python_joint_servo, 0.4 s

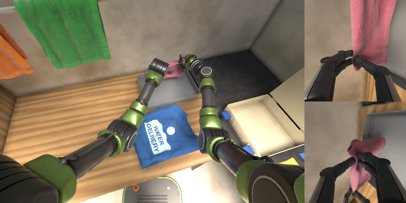R joints 6 26 72 77 -34 105, 815 -177 202, 67 35 -66, -58 -30 -75, 1, tips 0 -7 142, 12 11 145, -12 11 146. L joints -26 33 72 -11 -85 29, 770 -19 202, 89 7 -45, -45 -4 -89, 1, tips 0 6 142, 12 -12 147, -12 -11 146. Torso joints 668. Base. Head 0 57. Camera 105 -1 860, 54 0 -84, 0 -100 0
right.servo_j([0.100, 0.454, 1.250, 1.342, -0.594, 1.832])
right.gripper.move(0.001)
right.move_thumb(0.000, -0.007, 0.142)
right.move_index(0.012, 0.011, 0.145)
right.move_middle(-0.012, 0.011, 0.146)
left.servo_j([-0.452, 0.578, 1.254, -0.200, -1.476, 0.511])
left.gripper.move(0.001)
left.move_thumb(0.000, 0.006, 0.142)
left.move_index(0.012, -0.012, 0.147)
left.move_middle(-0.012, -0.011, 0.146)
torso.move(0.668)
base.move(0.000, 0.000, 0.000)
head.move(0.001, 1.001)

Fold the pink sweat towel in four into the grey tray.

right.servo_j([0.072, 0.592, 0.960, 1.571, -0.547, 1.558])
right.gripper.move(0.000)
right.move_thumb(0.000, 0.006, 0.135)
right.move_index(0.012, -0.004, 0.139)
right.move_middle(-0.012, -0.004, 0.139)
left.servo_j([-0.404, 0.677, 1.019, -0.188, -1.334, 0.488])
left.gripper.move(0.000)
left.move_thumb(0.000, -0.008, 0.135)
left.move_index(0.012, 0.005, 0.139)
left.move_middle(-0.012, 0.006, 0.139)
